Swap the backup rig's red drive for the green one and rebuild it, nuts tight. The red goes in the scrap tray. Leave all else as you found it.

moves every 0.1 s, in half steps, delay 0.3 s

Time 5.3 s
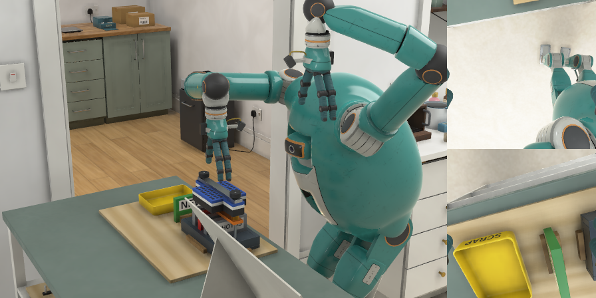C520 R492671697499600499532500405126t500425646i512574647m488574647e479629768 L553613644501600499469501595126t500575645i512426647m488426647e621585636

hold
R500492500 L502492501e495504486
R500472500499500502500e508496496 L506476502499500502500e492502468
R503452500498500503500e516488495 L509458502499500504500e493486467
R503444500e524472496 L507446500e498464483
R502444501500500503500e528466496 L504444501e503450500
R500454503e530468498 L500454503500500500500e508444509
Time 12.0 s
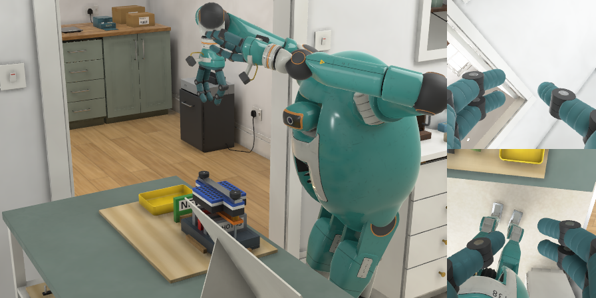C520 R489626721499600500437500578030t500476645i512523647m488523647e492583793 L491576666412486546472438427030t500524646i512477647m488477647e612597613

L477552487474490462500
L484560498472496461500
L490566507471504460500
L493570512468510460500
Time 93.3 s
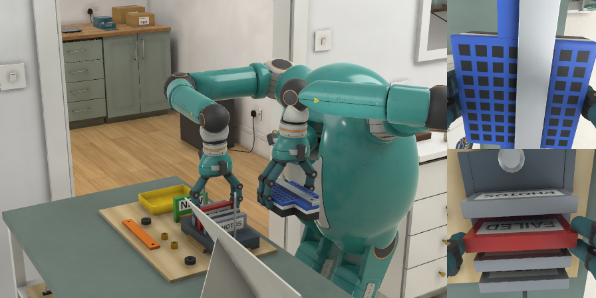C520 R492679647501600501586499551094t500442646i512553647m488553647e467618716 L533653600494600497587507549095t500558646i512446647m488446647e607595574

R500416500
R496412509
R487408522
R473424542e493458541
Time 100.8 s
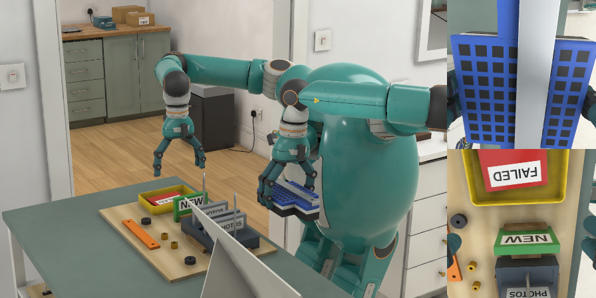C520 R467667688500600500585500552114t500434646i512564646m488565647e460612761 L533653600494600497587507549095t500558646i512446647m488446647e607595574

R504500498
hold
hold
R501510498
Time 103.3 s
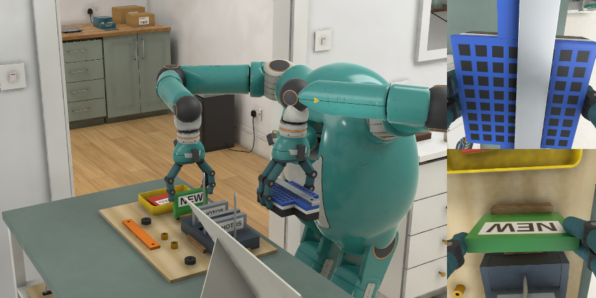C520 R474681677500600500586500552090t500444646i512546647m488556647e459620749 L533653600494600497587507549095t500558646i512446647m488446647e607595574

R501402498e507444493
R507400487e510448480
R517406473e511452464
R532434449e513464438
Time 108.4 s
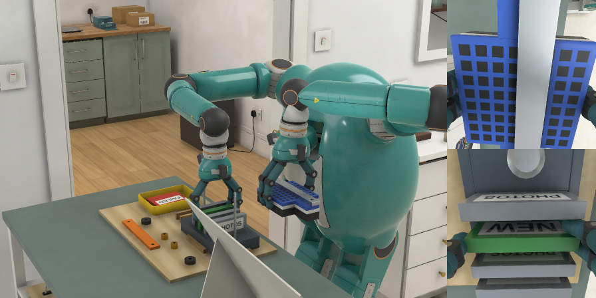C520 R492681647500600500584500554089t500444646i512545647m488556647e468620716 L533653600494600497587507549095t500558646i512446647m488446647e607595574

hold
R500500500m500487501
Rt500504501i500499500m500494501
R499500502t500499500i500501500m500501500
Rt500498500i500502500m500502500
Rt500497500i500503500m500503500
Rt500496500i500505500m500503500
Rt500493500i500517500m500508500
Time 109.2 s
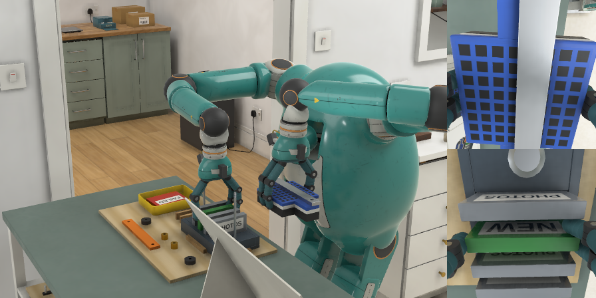C520 R492681647500600500584500554091t500443646i512546647m488557647e467620716 L533653600494600497587507549095t500558646i512446647m488446647e607595574

Rt500496499i500518499m500505500
Ri500511499m500501500
Ri500502500m500497500
Ri500499500m500498500
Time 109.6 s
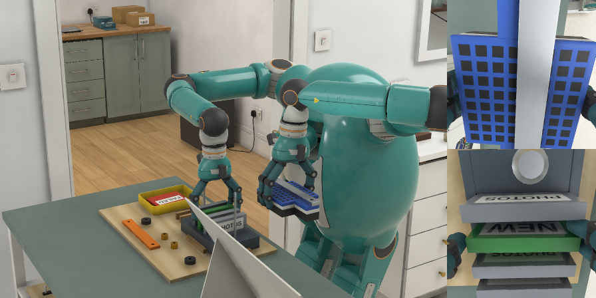C520 R491681647500600500584500554101t500438646i512553647m488562647e467620717 L533653600494600497587507549095t500558646i512446647m488446647e607595574

R500492500
R502480501t500502500i500499500m500499500
R500458500t500511500i500491500m500490500
R500436500t500512500i500488500m500488500
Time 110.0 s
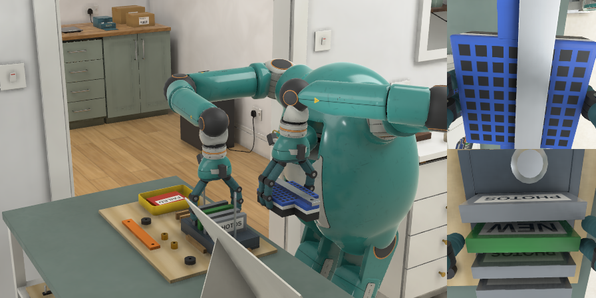C520 R492681647500600500584500554109t500437645i512563647m488562647e467620717 L533653600494600497587507549095t500558646i512446647m488446647e607595574

R496418499i500488500m500489500
R489408502t500505500i500488499m500488498
R467418506501500498500t500504500i500488494m500488494
R437438506t500505500i500488489m500488489
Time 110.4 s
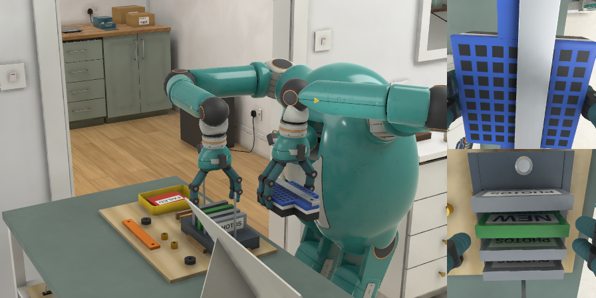C520 R492672647500600500584500554092t500445645i512555647m488554647e468616717 L533653600494600497587507549095t500558646i512446647m488446647e607595574

R415466508502502497500t500507498i500487486m500487486e494480518
R405486509t500509494i500489490m500489490
R401498508501502498500t500509491i500496495m500497495
R400502510501502498500t500512487i500497498m500498498
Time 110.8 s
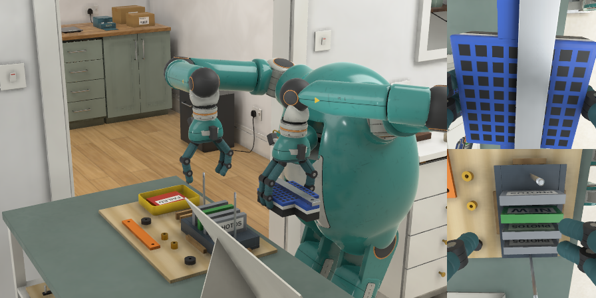C520 R484655648501600501584499554070t500451645i512539641m488539641e468607719 L533653600494600497587507549095t500558646i512446647m488446647e607595574

R403506509502502497500t500510489m500498499
R404510507t500505499i500497499
R417532507501502498500t500493507i500499500m500499500
R434560507t500497502
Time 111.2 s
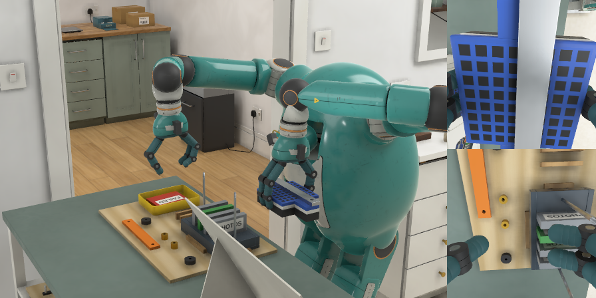C520 R465653649503600502585497553051t500462638i512530631m488530631e466607721 L533653600494600497587507549095t500558646i512446647m488446647e607595574

R460582504t500502495
R484592501t500505494e496542502
R497592500t500504496e497540505
R502584501t500499500i500499500m500499500
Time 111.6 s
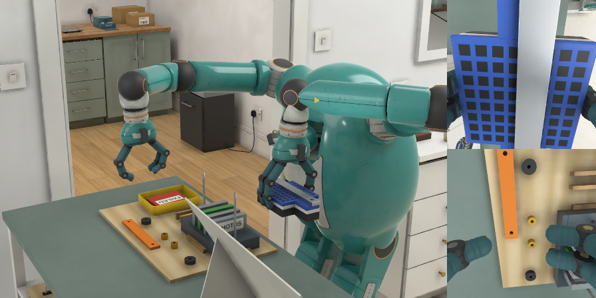C520 R444660651505600503586494551046t500464636i512528631m488528630e467612718 L533653600494600497587507549095t500558646i512446647m488446647e607595574

R503566500t500502500i500501500m500499500
R501540498i500501500m500500501
R500518500m500501500
hold
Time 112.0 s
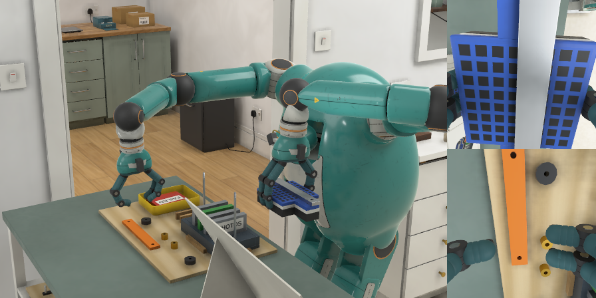C520 R442680652505600503586494551041t500469630i512528631m488528630e466621719 L533653600494600497587507549095t500558646i512446647m488446647e607595574

hold
hold
R500500500i500499500
Rm500499500
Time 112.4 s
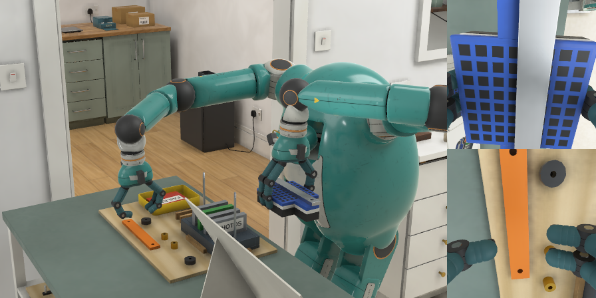C520 R442686652505600503586495551040t500471630i512529631m488528631e466624719 L533653600493600497587507549095t500558646i512446647m488446647e607595574

R500508500
R500518500
R501538498500502500500
R500558497
R501562498
R501552498t500502500i500498500m500498500
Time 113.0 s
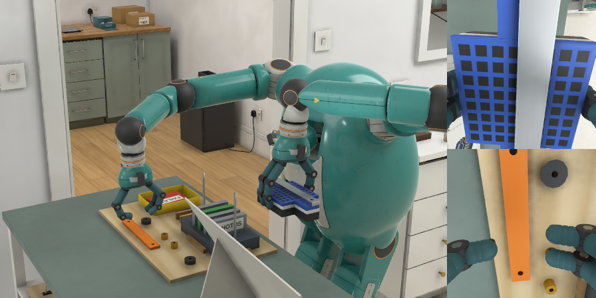C520 R442687652505600503586495551040t500471630i512528631m488528631e467625719 L533653600494600497587507549095t500558646i512446647m488446647e607595574

R500534500t500510500i500490500m500490500
R500518500t500512499i500488500m500488500
R503514502t500510500i500488500m500488500
Rt500504501i500502500m500502500
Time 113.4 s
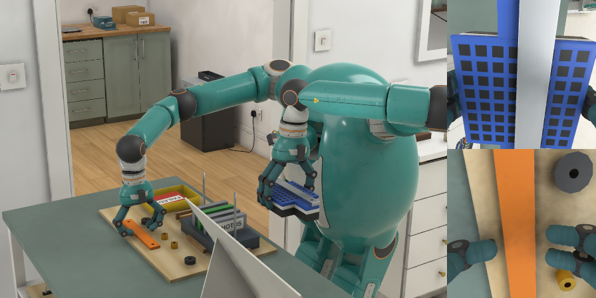C520 R442699651505600503586495551039t500471630i512527631m488527631e468632717 L533653600494600497587507549095t500558646i512446647m488446647e607595574

Rt500497499i500499498m500499498
Rt500500498i500496497m500497497
Rt500502498i500493497m500494497
Rt500503500i500495498
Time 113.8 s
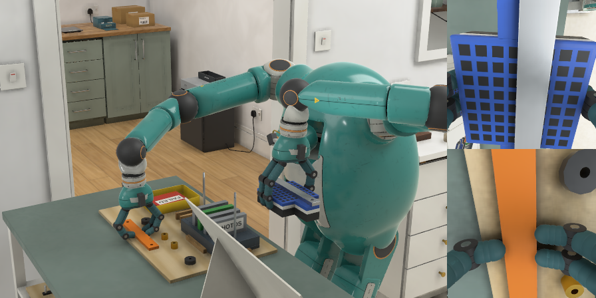C520 R442700651504600502586496551024t500478629i512519632m488519632e468632717 L533653600494600497587507549095t500558646i512446647m488446647e607595574

Rt500505501i500494499m500494499
R503502502
R503492502
R500474503t500506499
R499450502t500508498i500494498m500494498e495466504
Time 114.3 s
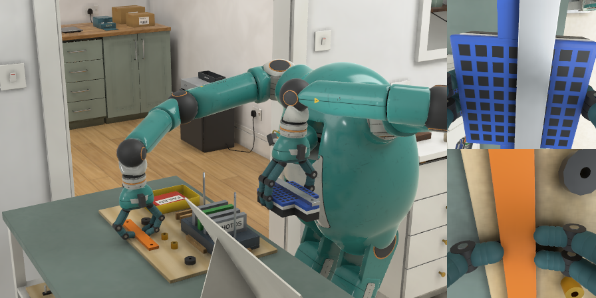C520 R442701651504600502586496551024t500477627i512518630m488518629e468633717 L533653600494600497587507549095t500558646i512446647m488446647e607595574

R500424500
R500408500
R499400502
R500398500t500508496i500494498m500494498
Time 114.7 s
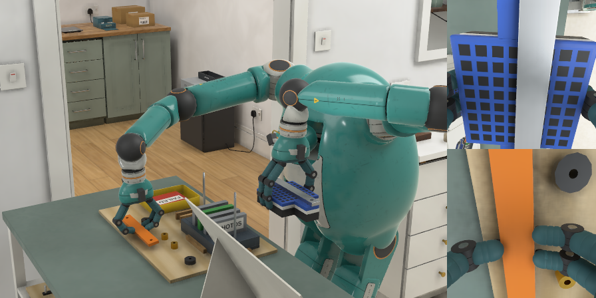C520 R442695651504600503586495551023t500477629i512517630m488517630e467629718 L533653600494600497587507549095t500558646i512446647m488446647e607595574

R506398499
R513400499
R540416496e503450502
R570440491499500502500
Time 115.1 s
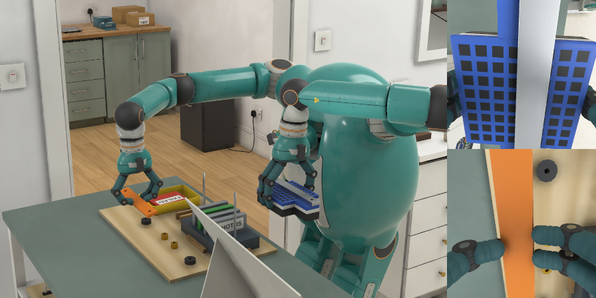C520 R442674651504600503586495551022t500477630i512516631m488516630e467618718 L533653600493600497587507549095t500558646i512446647m488446647e607595574

R590468488
R598488486499500502500
R601498486500500503500
R603500487499500502500
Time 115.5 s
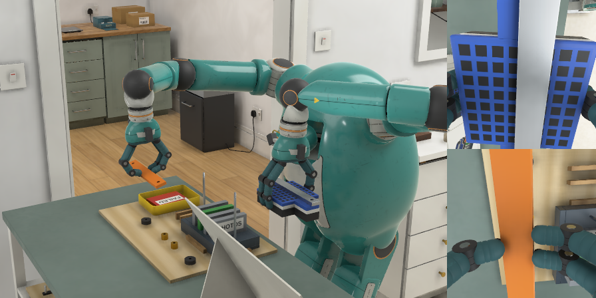C520 R451656650504600502586496551022t500477630i512516631m488516631e467608720 L533653600494600497587507549095t500558646i512446647m488446647e607595574

R603500487499500502500e508492486
R598500486499500502500e512488479
R586502490499500502500
R567506492
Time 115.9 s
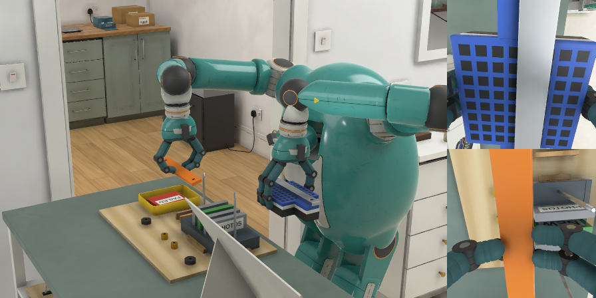C520 R470655647502600502586498551022t500477630i512516631m488516631e467608719 L533653600494600497587507549095t500558646i512446647m488446647e607595574

R543514494
R520518497
R504514501
hold
